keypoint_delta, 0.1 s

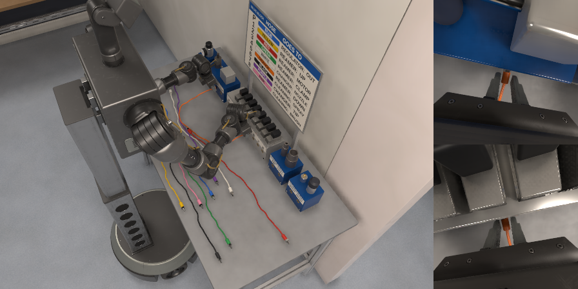R 142 1381 1044, 26 95 15, 46 2 -89, 23. L -20 1380 1351, 27 95 15, 46 0 -89, 23. Base. Camera 1437, 0 82 58, 100 0 0

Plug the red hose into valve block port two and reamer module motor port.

R499498500500500499500500499 L499499500501501500501501500 B500500500
